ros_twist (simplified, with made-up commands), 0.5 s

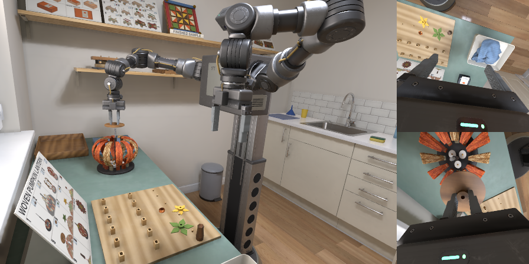R 553 -363 302, 0 1 -100, -92 38 0, 25. L 432 429 443, 0 0 -100, 0 100 0, 110. Base. Camera 844 890 598, -54 -80 -25, -84 54 7

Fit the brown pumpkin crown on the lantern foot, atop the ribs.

right_twist: {linear: {x: 0.011, y: -0.021, z: 0.010}, angular: {x: 0.01, y: 0.00, z: -0.05}}
right_gripper: {position: 0.000}
left_twist: {linear: {x: 0.000, y: 0.000, z: 0.000}, angular: {x: 0.00, y: 0.00, z: 0.00}}
left_gripper: {position: 0.110}
cmd_vel: {linear: {x: 0.000, y: 0.000}, angular: {z: 0.000}}
